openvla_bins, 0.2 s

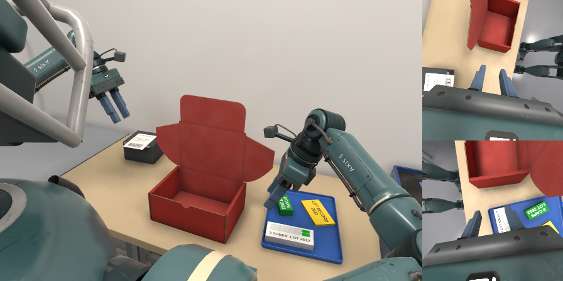R 142 130 707, -41 76 50, 30 -41 86, 51. L -246 -67 817, 44 87 23, -38 41 -83, 31. Base. Camera 561, 2 -90 -44

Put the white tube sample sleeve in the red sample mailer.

135 132 129 128 128 128 151 128 128 128 128 128 128 71 128 128 128
